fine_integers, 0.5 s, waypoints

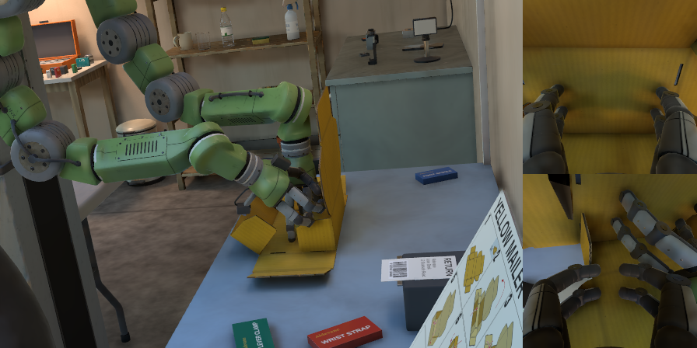R 549 -85 85, 68 37 -63, -27 93 25, 22, tips 19 -19 130, 18 20 130, -18 20 130, -18 -20 131. L 503 15 14, 1 0 -100, 1 100 0, 126, tips 18 74 146, 18 -74 146, -18 -74 147, -18 74 147. Base. Camera 766 -1410 594, -22 93 -30, 97 19 -13
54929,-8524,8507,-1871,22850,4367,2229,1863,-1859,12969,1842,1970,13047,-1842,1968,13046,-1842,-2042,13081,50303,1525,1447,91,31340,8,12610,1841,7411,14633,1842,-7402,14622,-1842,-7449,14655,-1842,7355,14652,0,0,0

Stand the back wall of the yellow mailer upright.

54892,-8519,7968,-1846,22905,4423,2750,1783,-2360,13292,1842,1983,13055,-1842,1982,13055,-1842,-2093,13102,50343,5106,9480,152,31432,-54,9401,1833,5756,14661,1842,-5066,14666,-1842,-5297,14700,-1842,5249,14716,2,-9,-6
